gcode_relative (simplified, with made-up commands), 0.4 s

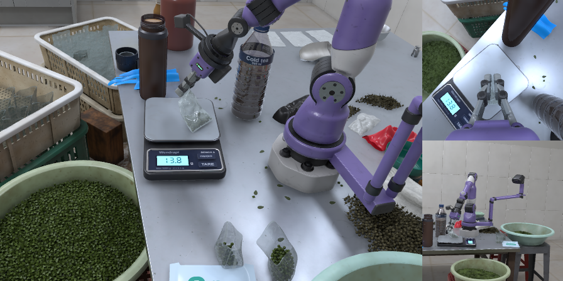R 225 -181 103, 37 -38 -85, -73 -69 0, 5. Camera 399 491 511, -28 -74 -62, -96 28 10

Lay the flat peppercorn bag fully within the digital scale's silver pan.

G91 G1 X13.7 Y-14.3 Z-34.8 A-0.1 B-0.2 C0.3 S6.2
